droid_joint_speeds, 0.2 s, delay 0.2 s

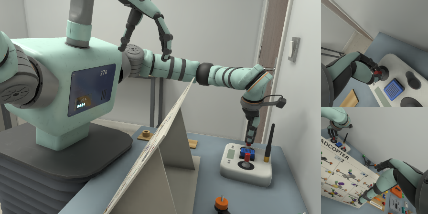R joints 148 74 -78 127 -105 112 -131, 358 -112 357, -9 0 -100, 100 0 -9, 81, tips 13 -10 103, 18 89 104, 3 90 105. L joints 79 52 -53 91 129 -147 -160, 565 218 71, 0 -34 -94, 2 -94 34, 8, tips 13 -27 104, 20 -47 105, 4 -48 105. Torso joints 165. Base. Camera 592 -529 402, -40 86 -32, 90 43 4

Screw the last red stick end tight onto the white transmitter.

[0.00, 0.00, 0.00, 0.00, 0.00, 0.00, 0.00, 0.00, 0.000, 0.000, 0.000, 0.000, 0.000, 0.000, 0.000, 0.000, 0.000, 0.10, 0.01, -0.13, -0.07, 0.10, 0.02, 0.17, 0.86, -0.001, 0.016, 0.000, 0.000, -0.010, 0.001, 0.000, -0.015, 0.000, 0.000, 0.000, 0.000, 0.00]
